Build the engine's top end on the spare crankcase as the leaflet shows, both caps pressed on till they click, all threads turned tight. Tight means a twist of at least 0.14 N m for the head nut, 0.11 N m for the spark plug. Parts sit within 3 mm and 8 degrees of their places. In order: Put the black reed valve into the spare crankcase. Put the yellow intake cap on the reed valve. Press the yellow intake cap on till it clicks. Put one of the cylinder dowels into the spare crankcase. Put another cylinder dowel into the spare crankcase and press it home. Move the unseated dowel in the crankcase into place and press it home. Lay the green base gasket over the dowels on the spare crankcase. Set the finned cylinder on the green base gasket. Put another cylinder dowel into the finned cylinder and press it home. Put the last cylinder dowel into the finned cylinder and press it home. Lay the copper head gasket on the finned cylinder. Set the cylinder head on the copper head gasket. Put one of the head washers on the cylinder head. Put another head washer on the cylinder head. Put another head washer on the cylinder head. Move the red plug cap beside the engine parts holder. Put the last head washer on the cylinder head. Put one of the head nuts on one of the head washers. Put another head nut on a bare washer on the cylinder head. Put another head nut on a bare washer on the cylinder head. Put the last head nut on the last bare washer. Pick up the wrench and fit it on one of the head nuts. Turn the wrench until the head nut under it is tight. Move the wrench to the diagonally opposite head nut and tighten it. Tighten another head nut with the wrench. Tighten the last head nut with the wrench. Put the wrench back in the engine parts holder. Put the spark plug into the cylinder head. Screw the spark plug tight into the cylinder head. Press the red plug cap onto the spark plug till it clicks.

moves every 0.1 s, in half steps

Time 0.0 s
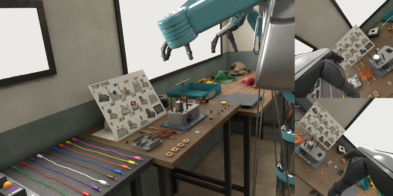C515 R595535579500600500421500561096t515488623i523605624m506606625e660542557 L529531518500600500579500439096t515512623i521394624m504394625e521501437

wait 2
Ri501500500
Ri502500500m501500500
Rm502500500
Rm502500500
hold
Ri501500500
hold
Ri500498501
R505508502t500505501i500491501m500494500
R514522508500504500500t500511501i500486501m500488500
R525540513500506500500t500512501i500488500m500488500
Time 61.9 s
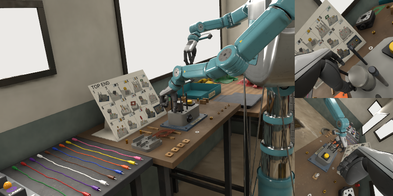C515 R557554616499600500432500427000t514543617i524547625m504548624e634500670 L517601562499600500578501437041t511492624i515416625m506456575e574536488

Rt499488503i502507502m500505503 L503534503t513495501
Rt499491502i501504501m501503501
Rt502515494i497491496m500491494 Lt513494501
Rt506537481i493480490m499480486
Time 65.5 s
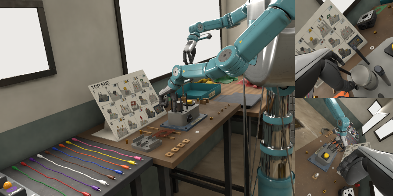C515 R557555617500600500432500427000t513543617i525545624m504549624e634500670 L516600561500600501578500438040t515491624i515416625m506456575e574536487

Rt500488503i502509503m501504503
Rt500491503i501505502m501503502
Rt502515495i497491497m499491495 Lt500499500
Rt506536481i493479489m498480486
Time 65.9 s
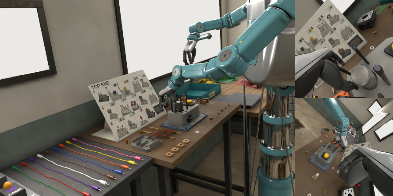C515 R557555617500600500432500427000t514542617i524546624m503546623e634500670 L516600561500600501578501438040t514491625i515416625m506456575e575536487

Rt507541475i492477486m499479484 L498506504t501498500
Rt505527483i495484490m500486490 L500512504e496494509
Rt503519488i497486492m498488492 L502512505
Rt501512492i498489495m498492495
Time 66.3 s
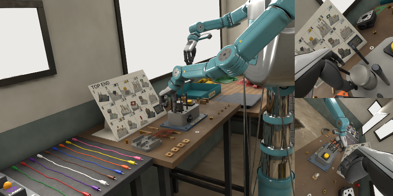C515 R557555617499600500432500427000t515549616i522548624m506545622e634500670 L516601561499600501578501438040t514491625i515416625m506456575e574536487

Rt500506496i500492498m498495498
Rt498499498i500497499m497499500
Rt496492501i499502501m498502502 Lt502498499
Rt497485504i501506502m501507504 L500510504
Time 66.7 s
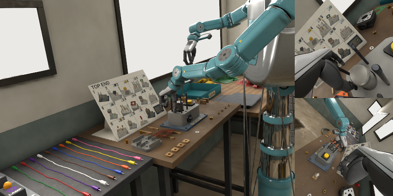C515 R557555617500600500432500427000t515546615i525548625m504545623e634500670 L516601561500600501578501438040t514491624i515416625m506456575e574536487

Rt497485505i501506502m501507504 L502514505
Rm501506503 L502518505
Rt501508498i498495498m500496497
Rt505530487i494484493m499485490 Lt504497501
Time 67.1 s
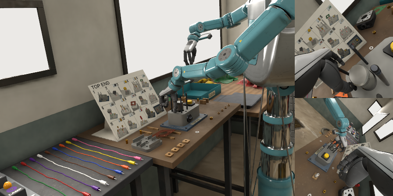C515 R557555617499600500432500427000t513539618i525549625m505548624e634500670 L516601561500600501578501438041t513492623i515416625m506456575e574536487

Rt508544474i492476487m498477483
Rt506534478i493483490m498481486
Rt503527483i495489494m496485490 Lt505496501
Rt502521487i498490495m497488493 L502522505
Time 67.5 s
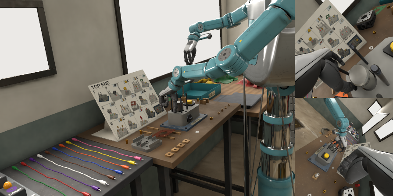C515 R557555617499600500432500427000t515545618i522545624m506547623e634500670 L516601561500600501578501438041t513492624i515416625m506456575e574536487

Rt501514491i500493497m498491495 L504526506
Rt500508494i504494498m497495498 L504528506t506496501
Rt500502498i506499500m497499500 Lt507495502
Rt498494501i502505502m498503502 Lt508495502
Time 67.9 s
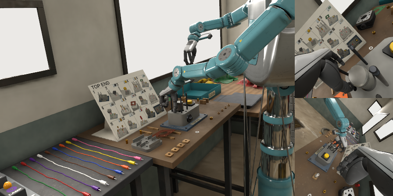C515 R557554616499600500432500427000t514543617i525546624m504546624e634500670 L516601562499600501578501437041t512492624i515416625m506456575e574536488

Rt498488503i501508503m501506504 Lt509495502
Rm501505503
Rt501508497i498495498m500495497 L501530503t511495501
Rt505531486i494483492m498484489 L503534503
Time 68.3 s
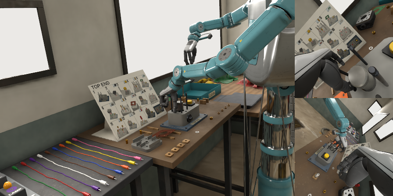C515 R558554616499600500432500427000t513539618i524547625m505548624e634500670 L517601562499600500578501437041t511492624i515416625m506456575e574536488

Rt508543474i492477486m498477482 L503536503t512494501
Rt506532480i496484489m497483487 L503536503t513494501
Rt506526485i500487493m496487491
Rt504518490i500493497m497489493 Lt514493501
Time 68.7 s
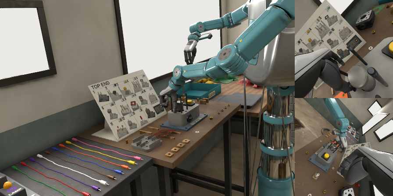C515 R558554616499600500432500427000t512544617i521545623m508549624e634500670 L517601562499600500578501437041t511492624i515416625m506456575e574535489

Rt503511494i502497500m496492496
Rt501504497i501500500m496496498 Lt514492501
Rt500497500i501505502m498499500 L502526501
Rt499488503i501508502m503504502 L500510496
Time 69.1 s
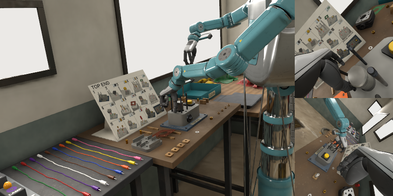C515 R557555617499600500432500427000t514543617i525547625m504548624e634500670 L517601562499600499578500437039t513491625i515416625m506456575e574536488

Rt499488504i502507502m502504502 L499492493t513492500
Rt500493503i500503501m501501501 L496474494
Rt503519494i496490496m499490494 L496460498
Rt506538480i493479489m498480486 L499460497t498502500
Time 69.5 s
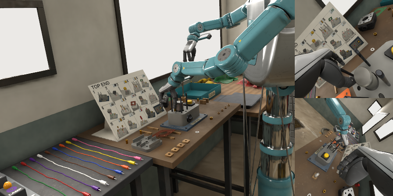C515 R557555617500600500432500427000t514543618i524547624m503546623e634500670 L516595561500600500578500438033t525484625i515416625m506456575e573535485

Rt508541474i492477486m499479484 L501474498t492506500
Rt505528482i495483490m500486490 L500490500t491506500
Rt503520487i497485492m498488492
Rt501514491i498489495m498492495
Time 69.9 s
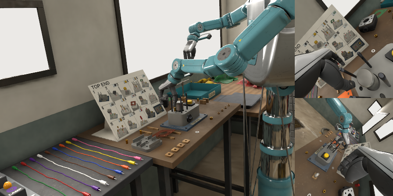C515 R557555617500600500432500427000t516548617i523549624m506544622e634500670 L516593561500600500579500438038t516489625i515416625m506456575e573535484

Rt500507494i500492497m498495497 Lt499501500
Rt498501497i499496499m497499500 L503504499
Rt497493501i499502501m499502502 L506514501
Rt497486504i501506502m501507504 L511522500
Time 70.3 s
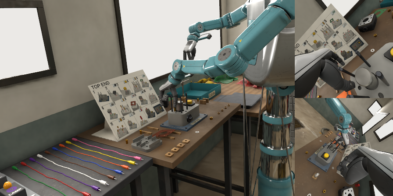C515 R557555617500600500432500427000t515546616i525548625m504544622e634500670 L517595561500600500579500438039t515490625i515416625m506456575e573535484

Rt497486505i501506502m501507504 L510522502
Ri501504501m501506503 L505518502
Rt500507498i498495498m500496497 L497514501
Rt504530487i493484493m499485490 L491510500
